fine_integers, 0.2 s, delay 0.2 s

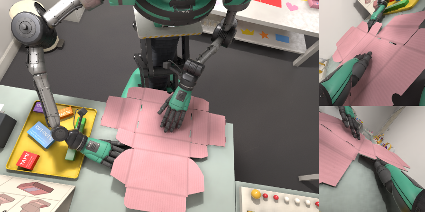R 492 -310 718, 17 29 -94, 45 82 34, 27, tips 55 104 75, 26 140 101, 4 151 105, -18 145 97, -40 123 85. L 350 -35 745, 2 0 -100, -82 57 -2, 31, tips 55 -103 74, 26 -143 98, 3 -156 98, -18 -145 97, -40 -123 85. Base. Camera 664 -235 1524, -40 17 -90, 19 98 10
49150,-31021,71818,7521,29147,5073,2718,5544,10364,7508,2621,14049,10068,419,15115,10507,-1784,14483,9726,-4014,12299,8502,34954,-3526,74546,-14504,27666,-195,3113,5532,-10348,7438,2562,-14305,9773,290,-15615,9797,-1822,-14506,9678,-3968,-12274,8529,0,0,0

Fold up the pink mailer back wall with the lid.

50561,-26873,73036,7661,29608,3659,2930,5572,10367,7384,2672,14432,9580,428,15376,10109,-1785,14484,9723,-4021,12295,8506,34732,-3372,73911,-14468,27843,168,1739,5532,-10351,7430,2714,-14270,9740,559,-15266,10281,-1739,-14420,9760,-3973,-12272,8532,3,9,2
